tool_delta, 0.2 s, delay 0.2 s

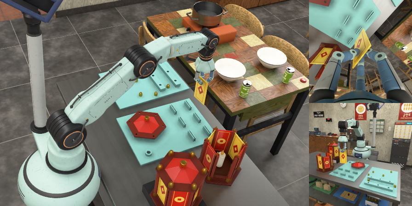R 318 1084 1303, 10 99 6, 81 -12 58, 0, tips 0 -10 146, 6 4 146, -5 4 146. Base. Camera 2186, 5 69 72, 100 -8 0

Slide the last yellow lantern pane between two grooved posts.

R418472451505503476506t500515492i483489487m519488486 B500500500
